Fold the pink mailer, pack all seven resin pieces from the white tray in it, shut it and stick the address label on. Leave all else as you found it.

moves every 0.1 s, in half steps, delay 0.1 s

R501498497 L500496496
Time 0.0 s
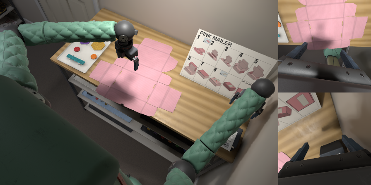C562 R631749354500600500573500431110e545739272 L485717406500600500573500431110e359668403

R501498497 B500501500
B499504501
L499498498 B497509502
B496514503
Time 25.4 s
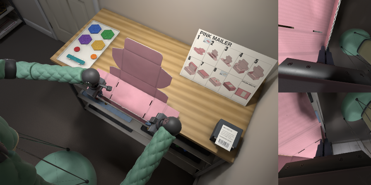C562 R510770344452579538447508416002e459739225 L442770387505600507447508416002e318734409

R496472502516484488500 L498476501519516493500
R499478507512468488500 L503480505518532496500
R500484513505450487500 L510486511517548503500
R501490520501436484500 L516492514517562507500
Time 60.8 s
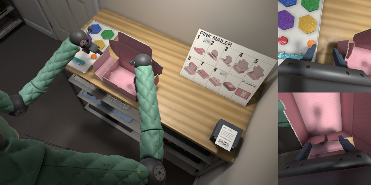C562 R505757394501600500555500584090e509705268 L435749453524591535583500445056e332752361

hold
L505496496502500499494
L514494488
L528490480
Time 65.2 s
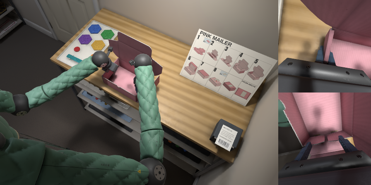C562 R504757394500600500555500584090e509705268 L460771436524590536583500444008e337751361

L497522499
L496530500
L496540500
L496544500
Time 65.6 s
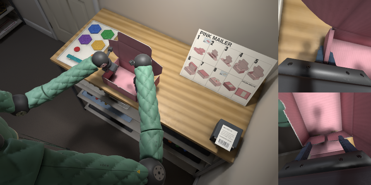C562 R504757394500600500555500584090e509705269 L461772436524590536583500445009e337751361

L496546500
L498544501
L498544501502500499514
L498544501502500499504
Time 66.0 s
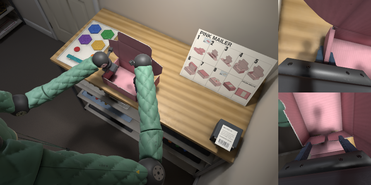C562 R504757394500600500555500584090e508705269 L460773435523591535583500445013e338750361

L497544504502500499507
L498540505
hold
hold
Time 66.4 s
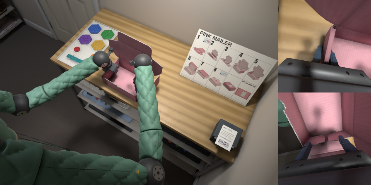C562 R504757394500600500555500584090e508705269 L460774435522592532583500444020e339750361

hold
L499538507
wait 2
R498492501 L499532507
R498482501500502500496 L499526507
R499462498502508499500 L499514507
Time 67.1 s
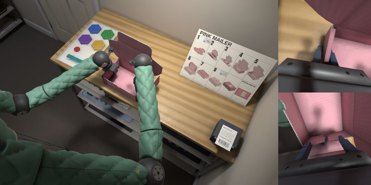C562 R504757394500600500555500584090e509705269 L460774435522592532583500444020e339750361

R497446495505516497487 L499506507
R496438491510532497500 L498502505
R494438487512546497492 L497500504
R497440481513556496500 L496500502
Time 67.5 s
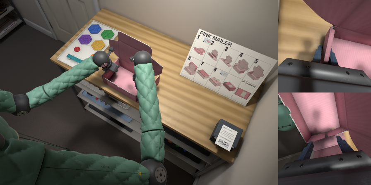C562 R505748394502600503565497576077e510703266 L461773435522592533583500444020e338751361

R503446479516562497497
R518458478520562499500
R535472476521562501496
R549480474521562503500
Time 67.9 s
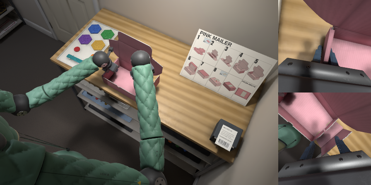C562 R508736389508599515593487534062e508704255 L461773436523591535583500445020e337751361

R554488474522560505496
R561496479523560506500
R564504484525560506497
R560512495524560504500e467536483
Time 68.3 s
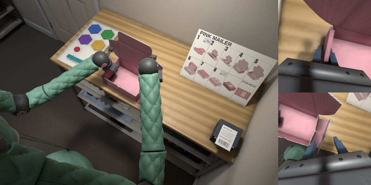C562 R518734384512596525599489493058e506706247 L460773436523591535583500445020e337751361

R555522502522558505500e462544496
R545538509518548505500e461546508
R533548513514534502500
R520548513509522500500
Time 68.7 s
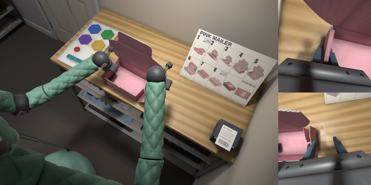C562 R532741385521592534587498450055e497716244 L460773436523591535583500445020e337751361

R510536511504510498503
R501518506
hold
R497498499500500500496
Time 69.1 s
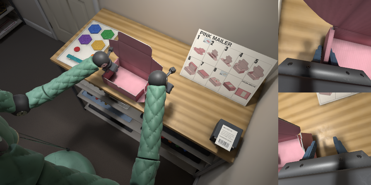C562 R534748387524591535583500444058e495718246 L460773436523591535583500445020e337751361

hold
hold
hold
hold
R488496503
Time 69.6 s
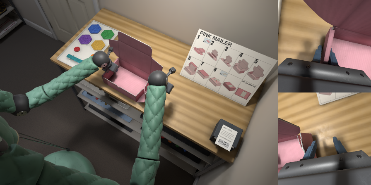C562 R534748387524591535583500444054e495718246 L460773436523591535583500445020e337751361

R478496511
R468494520
R458492527
R449492532
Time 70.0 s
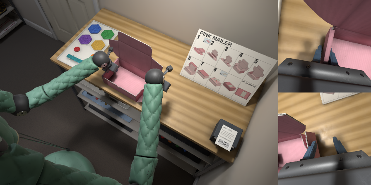C562 R530747390524591535583500444054e494720248 L460773436523591535583500445020e337751361

R447492533
R449496532
R449500532
R454504529
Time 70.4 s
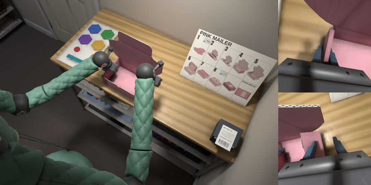C562 R519747397524591535583500444054e491723254 L460773436523591535583500445020e337751361

R457508526
R466514521
R472522516
R480530510
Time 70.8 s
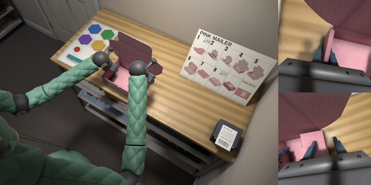C562 R511749402524591535583500444054e488727260 L460773436523591535583500445020e337751361

R488534503
R494538501
R494538501500500500495
R493540504
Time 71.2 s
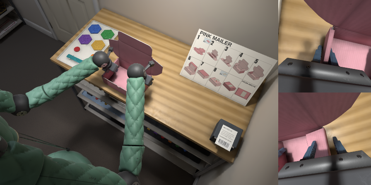C562 R510757403524591535583500444054e485729260 L460773436523591535583500445020e337751361

R493540504500500500493
R494540501
R492538502
R492534502
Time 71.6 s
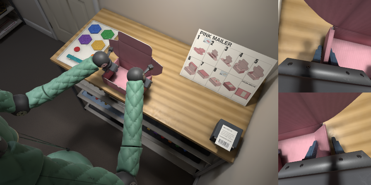C562 R508766404523591535583500444046e482731260 L460773436522591535583501445020e337751361

R496526502499500498488
R499516498
R501506497500500500488
R505502496
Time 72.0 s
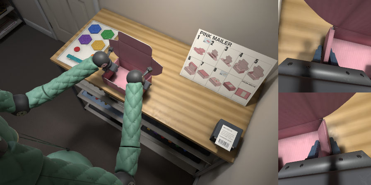C562 R508771404524591535583500444028e480733260 L460773436523591535583500445020e338751361

R505500496500500500490
R508498494499500498490
R506498495499500498491
R506496495500500500500
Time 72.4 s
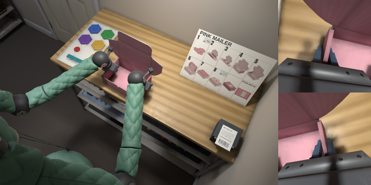C562 R510771403524591535583500444015e481732259 L460773436523591535583500445020e337751361

hold
R503496496
R503496496499500498494
hold
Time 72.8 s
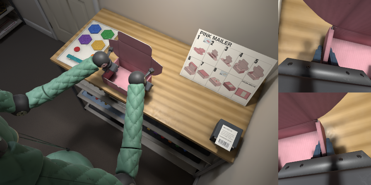C562 R510771403523591535583500445010e481732258 L460773436522591535583501445020e338751361

hold
hold
R499498498
R499504498
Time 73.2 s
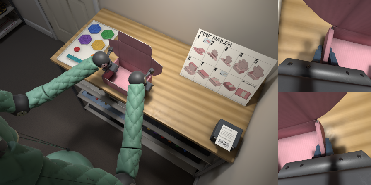C562 R510771403524591535583500445009e481732258 L460773436523591535583501445020e337751361

R499512498
R499520498
R499530498
R499538498
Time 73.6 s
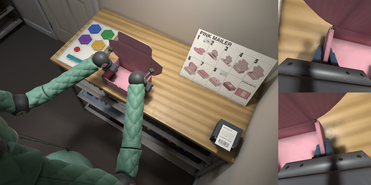C562 R510772403524590535583500445009e481732259 L460773436523591535583501445020e338750361

R499542498
R499546498
R499546498
R499542498502500499515
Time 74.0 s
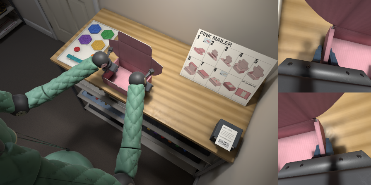C562 R510773402523591534583500445010e481732259 L460773436523591535583500445020e338750361

R500542500504500498503
hold
R501538502506500495495
hold
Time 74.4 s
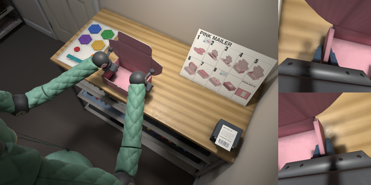C562 R510774402521592532583500445013e481732260 L460773435523591535583500445020e338750361

hold
R502538504
hold
hold
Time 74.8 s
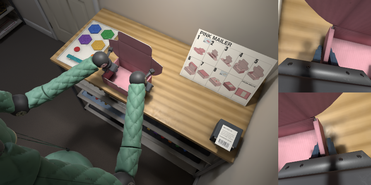C562 R510774402522592532583500445020e481732260 L460773435523591535583500445020e338750361

hold
hold
R502526504508500494507 L499500503501500497507e495500509
R501512502508500494515 L498494501501500497515
R497486499 L496478497
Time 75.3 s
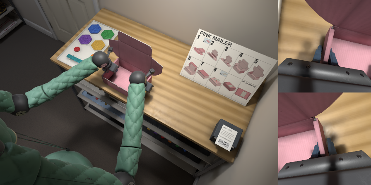C562 R510774402522592532583499445035e481732260 L460773436523591535583500445030e337750362

R492456493509500496500 L491458491502502499500
R485424483 L483434479
R477408471505498497500 L473422471500502500505
R479414466504490498500 L462422476499506503500
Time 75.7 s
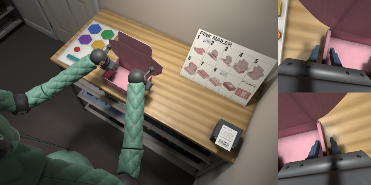C562 R509764400523591534583500445035e483731257 L459763433524591535583500444040e336751361

R489424468504480500504e536464469 L450434493498512505511
R505438473505464502500 L431452518495522509500
R516448474506450504506 L413470540492532515510
R523456475506440504500 L410484557491538518500
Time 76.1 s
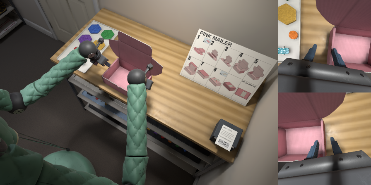C562 R508749393515590541592502462041e490724248 L447751433523592530575503434060e331751365

R527456473506436504500 L417490572491542518510
R525456474507434505500 L438498586490542516500
R523454480507434505505 L459508598488542517511
R524452486507434505500e535458507 L478514609489542519500
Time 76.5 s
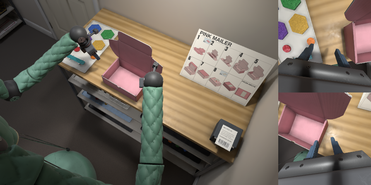C562 R513740388492588547600505508046e501709238 L432750449519597518551506414080e320748382

R527450491509434505500 L488516617491542518510
R525450497509434505500 L492518615493540517500
R523448498506436504504 L490518612493540517508
R519448497506438504500 L490522594492538515500
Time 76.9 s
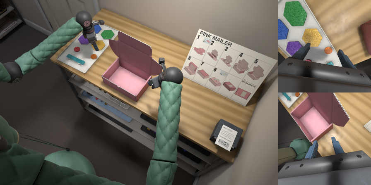C562 R519730386467584542584506554050e509700240 L430754474508599506522504403099e321737404

R517452498506442504500 L490528574493532512500
R513464498505456502500 L494526543495524509500
R507476496503474501500 L495518518497514504500
R502486495501486502500
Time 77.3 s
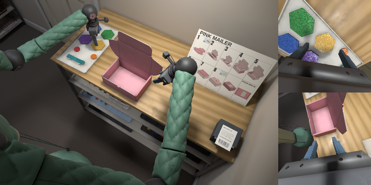C562 R523722386452582530559505581050e513696249 L429760488500600500500500400100e324726417

hold
hold
hold
L498500501
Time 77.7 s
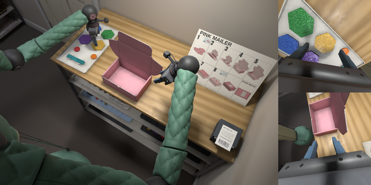C562 R523721386450582528555505583050e514695250 L429761488501600500499500400100e324726417

hold
hold
R496498500
hold
hold
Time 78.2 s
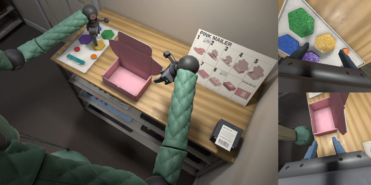C562 R523721386450582528555506583050e514695251 L429761488501600500499500400100e324726417

hold
L496508497
L496522495501500502500
L495538494
L493546495
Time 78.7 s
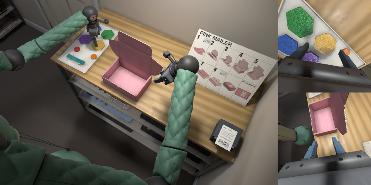C562 R523721386450582528555506583050e514695251 L429763488500600500499500400100e324726417

L493546495
L496536497
L497522499
L497510499
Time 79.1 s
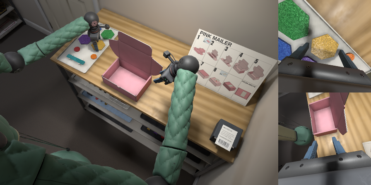C562 R523721386450582528555505583050e514695251 L428773487499600500499500400100e324728415

hold
hold
L497498499500500500480
hold
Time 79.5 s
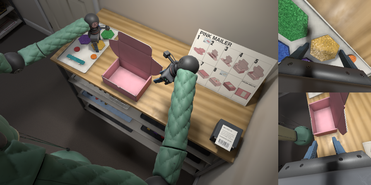C562 R523721386450582528555505583050e514695251 L428775487500600500499500400100e324729414

hold
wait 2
L497498499499500498492
hold
hold
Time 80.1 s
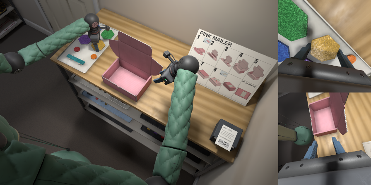C562 R523721386450582528555506583050e514696251 L428775487500600500499500400086e324729414

L497484499
L497470495
L500452478
L500440455
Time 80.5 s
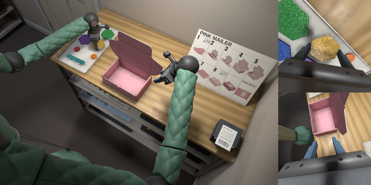C562 R523721386450582528555506583050e514696251 L428771486500600500499500400086e323729414

L503436425500502500500
L504444398
L505450384500502500500
L508450380
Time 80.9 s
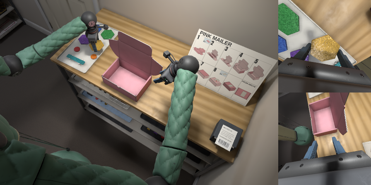C562 R523721386450582528555505583050e514695251 L429760472500600500498500400086e321732410

L512454383498502501500
L520458386
L543468397498502501500
L565478406
